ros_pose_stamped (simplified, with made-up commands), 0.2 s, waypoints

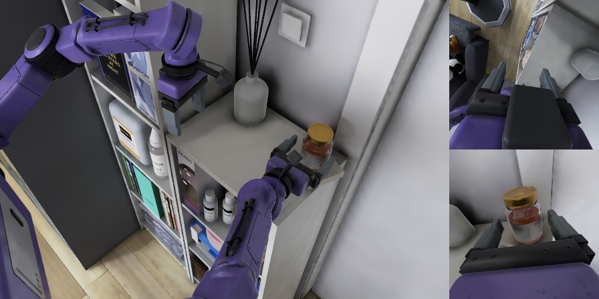R 768 -61 77, 92 35 -14, 36 -93 0, 94. L 513 67 204, -1 0 -100, 88 47 -1, 73. Camera 311 -475 772, 31 57 -76, 88 -48 0
right_pose: {position: {x: 0.7682, y: -0.0611, z: 0.0772}, orientation: {x: -0.742, y: -0.138, z: -0.646, w: 0.119}}
right_gripper: {position: 0.0940}
left_pose: {position: {x: 0.5130, y: 0.0675, z: 0.2038}, orientation: {x: -0.515, y: -0.857, z: 0.002, w: 0.002}}
left_gripper: {position: 0.0733}

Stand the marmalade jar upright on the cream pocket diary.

right_pose: {position: {x: 0.7254, y: -0.0784, z: 0.0932}, orientation: {x: -0.742, y: -0.138, z: -0.645, w: 0.119}}
left_pose: {position: {x: 0.5127, y: 0.0670, z: 0.2038}, orientation: {x: -0.515, y: -0.857, z: 0.001, w: 0.002}}
